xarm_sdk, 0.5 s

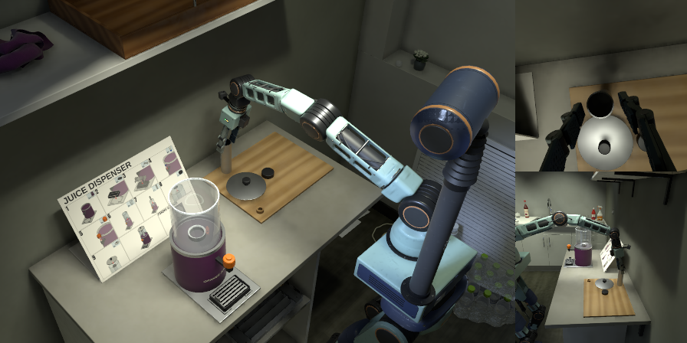R 779 46 952, 25 5 -97, 18 -98 0, 60. Base. Camera -401 1051 2245, 52 -52 -68, -69 -72 2
arm.set_servo_cartesian([778.6, 46.0, 952.1, -179.8, -14.8, 10.2])
arm.set_gripper_position(370)
base.move(0.0, 0.0, 0.0)

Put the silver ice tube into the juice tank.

arm.set_servo_cartesian([779.0, 45.3, 950.6, -179.8, -14.8, 10.2])
arm.set_gripper_position(123)
base.move(-0.1, -0.1, 0.0)
